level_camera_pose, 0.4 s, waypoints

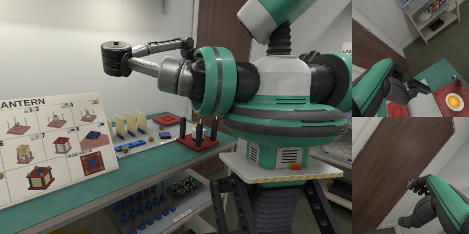R 591 85 1178, -10 77 64, -12 -64 76, 71, tips 15 4 125, 21 90 125, 4 90 125, -12 90 122, -27 91 109. L 127 152 966, 1 100 0, -75 1 -66, 6, tips 17 -31 124, 16 -59 125, 6 -45 62, -11 -43 56, -22 -42 51. Base. Camera 416, 1 30 95, 100 -4 0
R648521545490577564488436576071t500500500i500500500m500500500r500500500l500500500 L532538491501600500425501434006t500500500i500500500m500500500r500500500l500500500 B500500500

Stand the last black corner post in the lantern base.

Rt500501500r500499500l500502500 L531540493502600498426500432000t502474490i505526488
